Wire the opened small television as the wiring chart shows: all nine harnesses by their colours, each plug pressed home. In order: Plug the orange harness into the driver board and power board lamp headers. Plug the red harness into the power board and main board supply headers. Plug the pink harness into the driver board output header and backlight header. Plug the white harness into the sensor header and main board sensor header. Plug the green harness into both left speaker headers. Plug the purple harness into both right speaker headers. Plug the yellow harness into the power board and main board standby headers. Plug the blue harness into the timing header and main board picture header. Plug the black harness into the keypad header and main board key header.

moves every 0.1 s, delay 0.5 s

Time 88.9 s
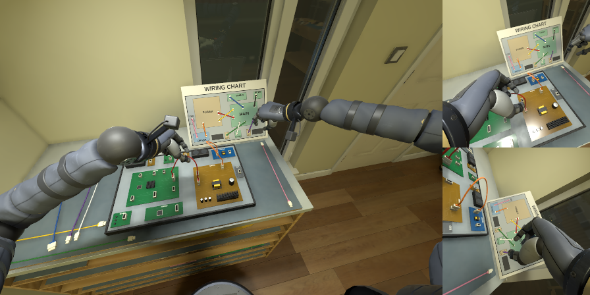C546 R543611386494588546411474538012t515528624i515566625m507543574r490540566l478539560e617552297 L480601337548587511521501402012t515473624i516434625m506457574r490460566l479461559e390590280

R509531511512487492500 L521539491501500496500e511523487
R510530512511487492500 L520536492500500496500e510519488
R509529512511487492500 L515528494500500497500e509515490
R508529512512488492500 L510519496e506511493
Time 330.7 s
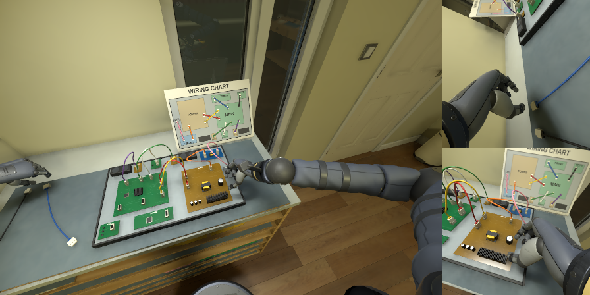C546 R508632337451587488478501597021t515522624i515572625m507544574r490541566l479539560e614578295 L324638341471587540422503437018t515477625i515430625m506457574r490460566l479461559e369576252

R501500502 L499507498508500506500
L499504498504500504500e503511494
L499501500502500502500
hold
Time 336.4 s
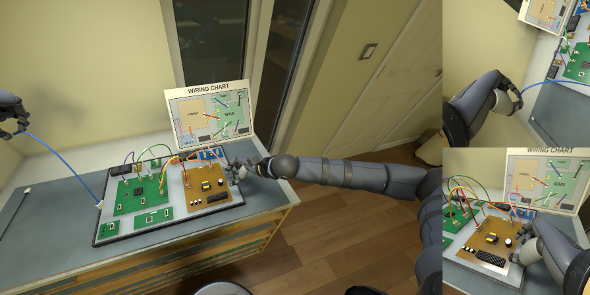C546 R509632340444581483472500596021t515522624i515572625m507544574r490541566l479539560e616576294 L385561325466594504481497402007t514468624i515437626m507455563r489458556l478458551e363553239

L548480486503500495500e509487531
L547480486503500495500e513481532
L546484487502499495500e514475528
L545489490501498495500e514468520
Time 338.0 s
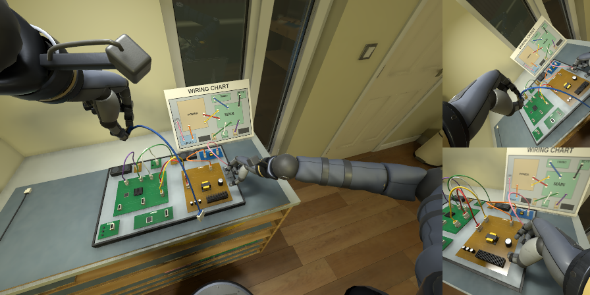C546 R509632340444581483472500596021t515522624i515572625m507544574r490541566l479539560e616576294 L461555314492599507509507401007t514468624i515437626m507455563r489458556l478458551e387520278

L507511504499495498500
L505507502i502511497
R500500499500499500500 L502503501500499499500
hold
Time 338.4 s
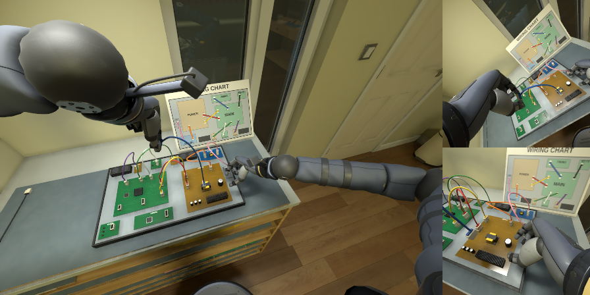C546 R509633340444581483472500596021t515522624i515572625m507544574r490541566l479539560e616577294 L469566318498600502523502403007t515468624i515436626m507455563r489458556l478458551e395523287

L500500500
hold
hold
hold
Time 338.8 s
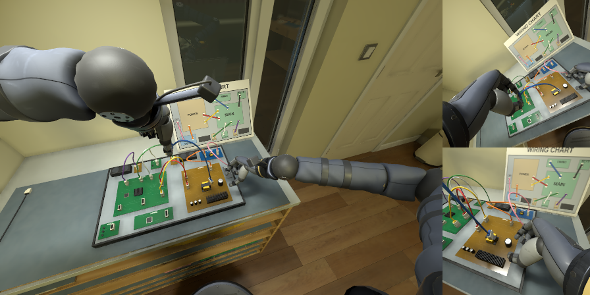C546 R509633340444581483471500596021t515522624i515572625m507544574r490541566l479539560e616577294 L471570320500600500528500404007t515468624i515436626m507455563r489458556l478458551e397524290

hold
hold
hold
hold
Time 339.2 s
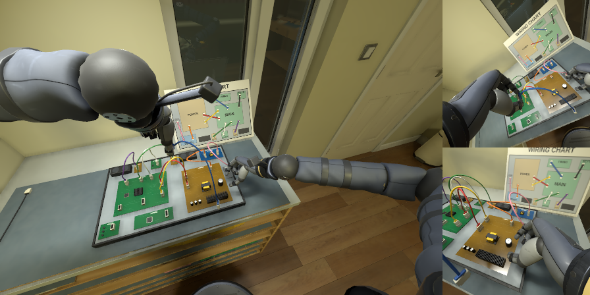C546 R509633340444581483471500596021t515522624i515572625m507544574r490541566l479539560e616576294 L471570320500600500528500404007t514468624i515436626m507455563r489458556l478458551e397524290

hold
hold
hold
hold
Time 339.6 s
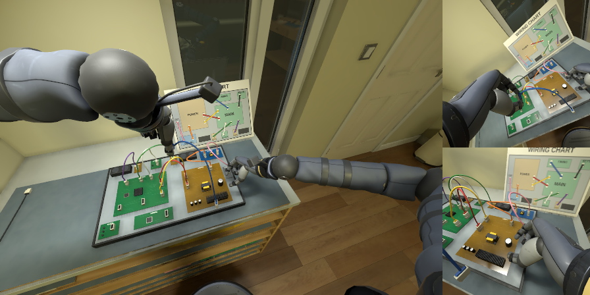C546 R509633340444581483471500596021t515522624i515572625m507544574r490541566l479539560e616576294 L471570320500600500528500404007t514468624i515436626m507455563r489458556l478458551e397524290

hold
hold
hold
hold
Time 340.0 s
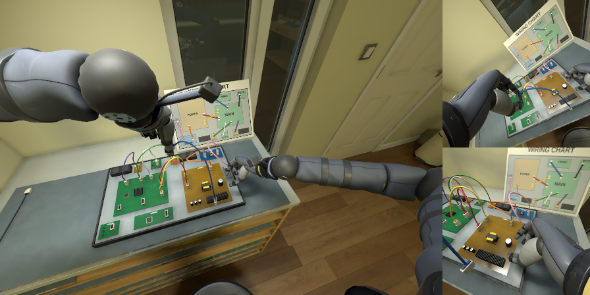C546 R509633340444581483471500596021t515522624i515572625m507544574r490541566l479539560e616576294 L471570320500600500528500404007t514468624i515436626m507455563r489458556l478458551e397524290

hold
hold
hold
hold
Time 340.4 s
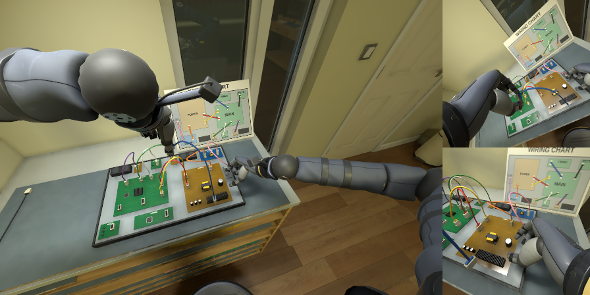C546 R509633340444581483471500596021t515522624i515572625m507544574r490541566l479539560e616576294 L471570320500600500528500404007t514468624i515436626m507455563r489458556l478458551e397524290

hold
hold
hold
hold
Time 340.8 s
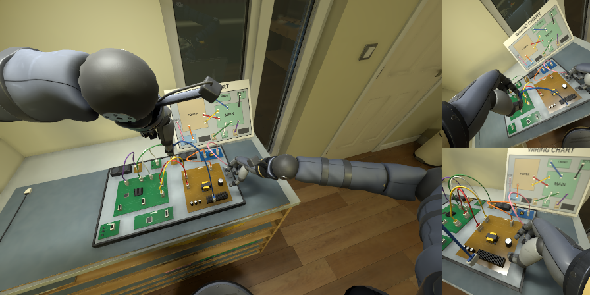C546 R509633340444581483471500596021t515522624i515572625m507544574r490541566l479539560e616576294 L471570320500600500528500404007t514468624i515436626m507455563r489458556l478458551e397524290

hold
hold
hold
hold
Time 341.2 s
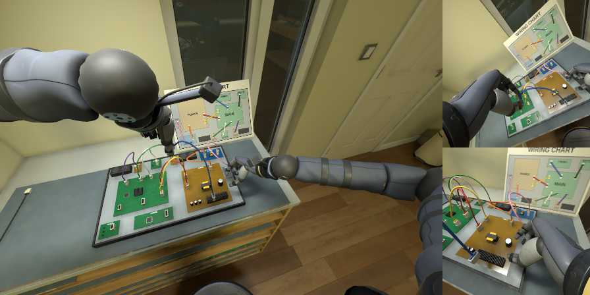C546 R509633340444581483471500596021t515522624i515572625m507544574r490541566l479539560e616576294 L471570320500600500528500404007t514468624i515436626m507455563r489458556l478458551e397524290

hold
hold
Lt502490498
hold
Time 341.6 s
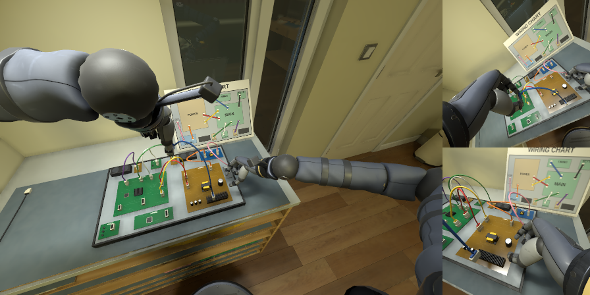C546 R509633340444581483471500596021t515522624i515572625m507544574r490541566l479539560e616576294 L471570320500600500528500404007t514468624i515436626m507455563r489458556l478458551e397524290

hold
hold
R500499499
R498498496500501498500
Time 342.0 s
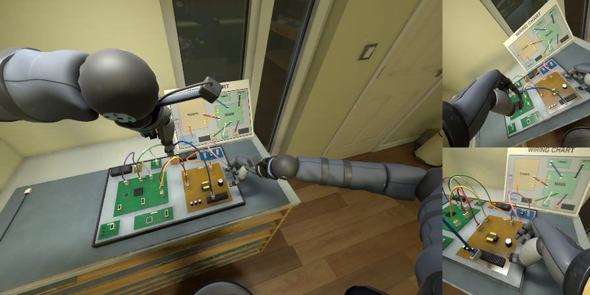C546 R509633340444581483471500596021t515522624i515572625m507544574r490541566l479539560e616576294 L471570320500600500528500404007t514468624i515436626m507455563r489458556l478458551e397524290

R495496492501501495500
R490494484501501491500
R486491478501501488500e486499515
R484489475502501487500e481499519
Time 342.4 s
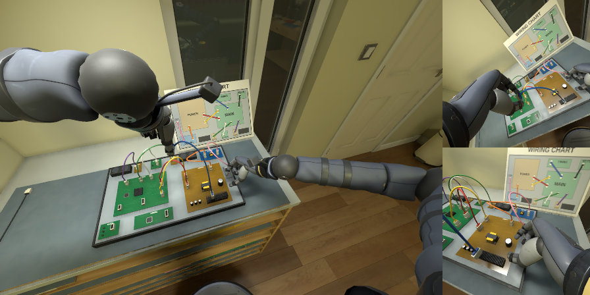C546 R509633340444581483471500596021t515522624i515572625m507544574r490541566l479539560e616576294 L471570320500600500528500404007t515468625i515436626m507455563r489458556l478458551e397524290

R485490476502501487500e478498521
R489492481501501489500
R493495488501501493500 L500500500
R497498494500500497500
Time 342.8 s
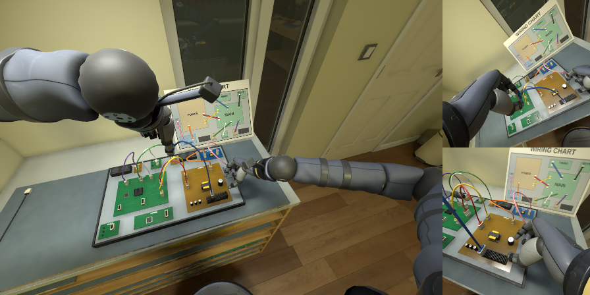C546 R506631335451586484473502596021t515522624i515572625m507544574r490541566l479539560e613577297 L471570320500600500528500404007t515468625i515436626m507455563r489458556l478458551e397524290

hold
R500500500
hold
hold
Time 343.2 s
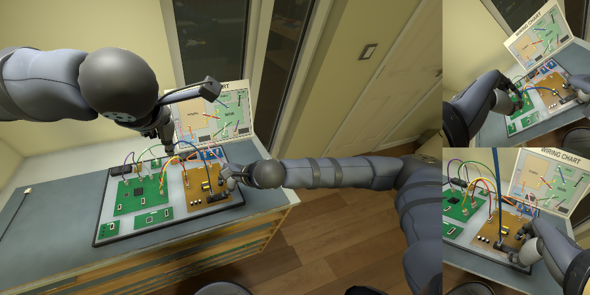C546 R502627326467593487475504597021t515522624i515572625m507544574r490541566l479539560e605576305 L471570320500600500528500404007t515468625i515436626m507455563r489458556l478458551e397524290

hold
R491503502502499500500
R483506503503498500500
R481508501
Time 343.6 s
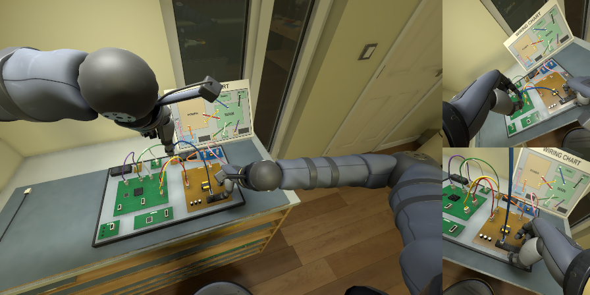C546 R501627325468594487475505597021t515522624i515572625m507544574r490541566l479539560e604576305 L471570320500600500528500404007t515468625i515436626m507455563r489458556l478458551e397524290

R484507498t500504500i500496500
R490505497t500505500
Rt500505500i500496500
R500500499t500504500i500495500
Rt500503500
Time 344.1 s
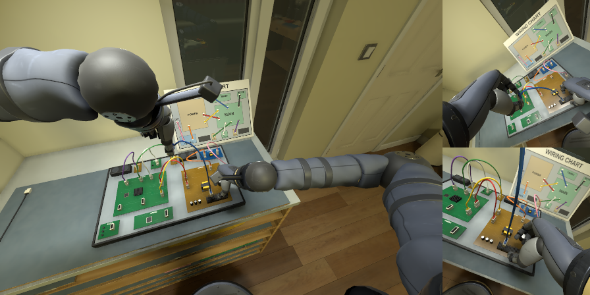C546 R496629326468594489473502596021t515522624i515572625m507544574r490541566l479539560e599579308 L471570320500600500528500404007t515468625i515436626m507455563r489458556l478458551e397524290

Rt500503500i500495500
Rt500504500i500495500
Rt500499500i500499500
Rt501504499i501496499l500500499
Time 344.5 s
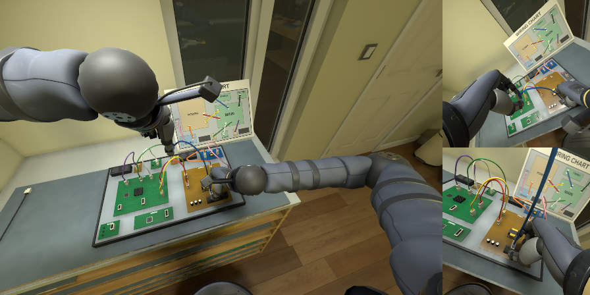C546 R493630325468594489473502596013t515528624i515567625m507544574r490541566l479539560e596581309 L471570320500600500528500404007t515468625i515436626m507455563r489458556l478458551e397524290

Rt501508497i501492497m500500497r500500497l500500498
Rt501512497i501489497l501500497
Rm500500497r500500497
Ri502490497m500500497r500500497l501501497 Lt500490497
